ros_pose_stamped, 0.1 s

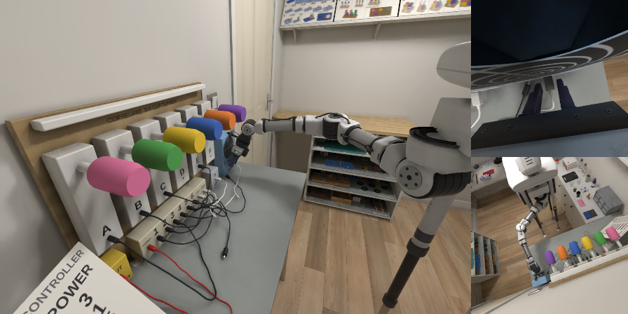R 906 -292 885, 40 -1 -92, -2 -100 0, 29. Base. Camera 503 604 1391, 36 -83 -43, -92 -39 -2
pose: {position: {x: 0.9058, y: -0.2923, z: 0.8851}, orientation: {x: 0.979, y: -0.009, z: 0.205, w: 0.002}}
gripper: {position: 0.0288}
base: {forward: 0.0000, left: 0.0000, turn_left: 0.000}

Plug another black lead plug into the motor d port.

pose: {position: {x: 0.8958, y: -0.2911, z: 0.8994}, orientation: {x: 0.967, y: -0.019, z: 0.254, w: 0.006}}
base: {forward: 0.0001, left: 0.0000, turn_left: 0.000}
